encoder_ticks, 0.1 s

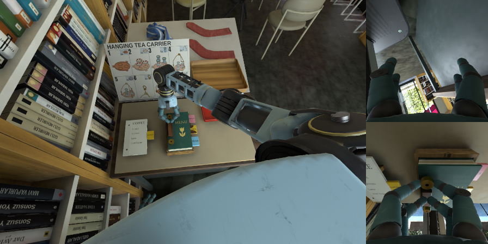R joints 44 12 -42 49 49 -96 132, 488 -152 879, -32 12 -94, -35 -94 0, 20, tips 19 -18 130, 19 19 132, -19 7 127, -19 -7 128. L joints -21 -1 4 52 -103 49 -86, 184 86 649, 24 -71 -66, 88 -12 46, 112, tips 19 66 131, 19 -66 131, -19 -66 131, -19 66 131. Torso joints 847. Base. Head -27 60. Camera 112 -31 1530, 44 -23 -87, -46 -89 0
2548,2180,1574,2606,2600,951,3548,20,19,-18,130,19,19,132,-19,7,127,-19,-7,128,1806,2034,2092,2642,875,2600,1071,112,19,66,131,19,-66,131,-19,-66,131,-19,66,131,847,0,0,2048,1739,2733

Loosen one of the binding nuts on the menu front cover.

2596,2152,1464,2566,2565,930,3210,5,19,-5,125,19,-3,123,-19,-2,123,-19,2,123,1806,2034,2092,2642,875,2601,1070,112,19,66,131,19,-66,131,-19,-66,131,-19,66,131,847,0,0,2048,1739,2732
